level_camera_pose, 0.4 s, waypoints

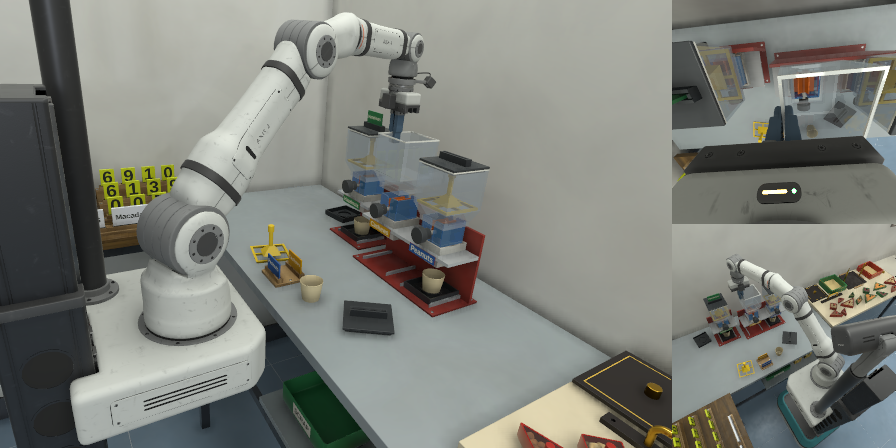R 172 232 1195, -1 100 0, 52 1 -85, 3. Base. Camera 585, 3 38 93, 100 -7 0
R543558549499600500552501415003 B500500500

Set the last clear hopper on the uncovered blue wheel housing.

R543559549500600500552500415000
